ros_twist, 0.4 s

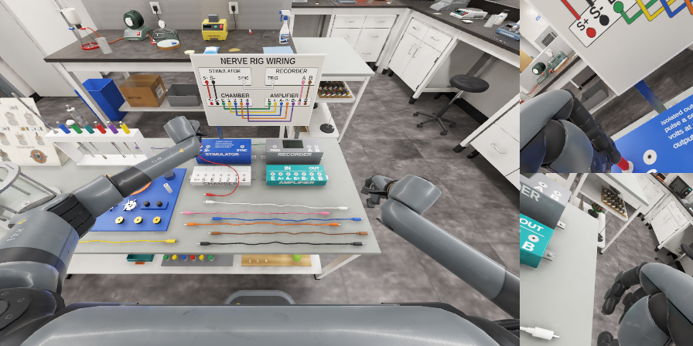R 444 -378 114, 0 0 -100, 93 -37 0, 9, tips 17 28 107, 26 64 109, 6 44 75, -13 40 67. L 727 270 131, 20 8 -98, -96 -16 -21, 0, tips 12 -45 120, 23 -42 122, 6 -53 124, -14 -43 56. Base. Head 0 52. Camera 124 0 662, 62 0 -79, 0 -100 0

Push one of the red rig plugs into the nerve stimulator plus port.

right_twist: {linear: {x: 0.001, y: 0.002, z: -0.001}, angular: {x: 0.00, y: 0.00, z: 0.00}}
right_gripper: {position: 0.009}
right_thumb: {thumb_x: 0.000, thumb_y: 0.000, thumb_z: 0.000}
right_index: {index_x: 0.000, index_y: 0.000, index_z: 0.000}
right_middle: {middle_x: 0.000, middle_y: 0.000, middle_z: 0.000}
right_ring: {ring_x: 0.000, ring_y: 0.000, ring_z: 0.000}
left_twist: {linear: {x: -0.001, y: 0.002, z: 0.002}, angular: {x: 0.00, y: 0.00, z: 0.00}}
left_gripper: {position: 0.000}
left_thumb: {thumb_x: 0.002, thumb_y: -0.002, thumb_z: 0.000}
left_index: {index_x: 0.000, index_y: 0.000, index_z: 0.000}
left_middle: {middle_x: 0.000, middle_y: 0.000, middle_z: 0.000}
left_ring: {ring_x: 0.000, ring_y: 0.000, ring_z: 0.000}
cmd_vel: {linear: {x: 0.000, y: 0.000}, angular: {z: 0.000}}
head: {pan: 0.00, tilt: 0.00}
